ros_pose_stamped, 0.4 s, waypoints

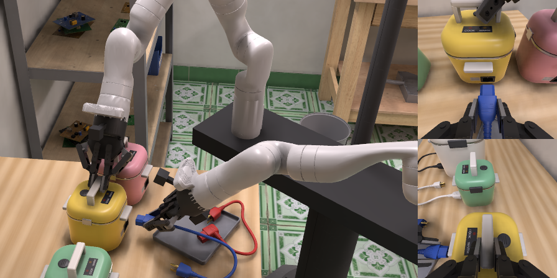R 680 -300 146, 59 30 -74, 46 -89 0, 16. L 626 -179 68, 33 -64 -70, -89 -45 -1, 26. Camera 1289 468 979, -64 -49 -59, -63 77 4
right_pose: {position: {x: 0.6798, y: -0.3004, z: 0.1463}, orientation: {x: -0.907, y: -0.222, z: -0.348, w: 0.082}}
right_gripper: {position: 0.0162}
left_pose: {position: {x: 0.6263, y: -0.1792, z: 0.0681}, orientation: {x: 0.784, y: -0.483, z: 0.334, w: 0.201}}
left_gripper: {position: 0.0265}

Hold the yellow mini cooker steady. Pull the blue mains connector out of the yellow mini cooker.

right_pose: {position: {x: 0.6792, y: -0.2994, z: 0.1657}, orientation: {x: -0.908, y: -0.221, z: -0.345, w: 0.086}}
right_gripper: {position: 0.0373}
left_pose: {position: {x: 0.6163, y: -0.1815, z: 0.1567}, orientation: {x: 0.775, y: -0.502, z: 0.323, w: 0.208}}
left_gripper: {position: 0.0004}
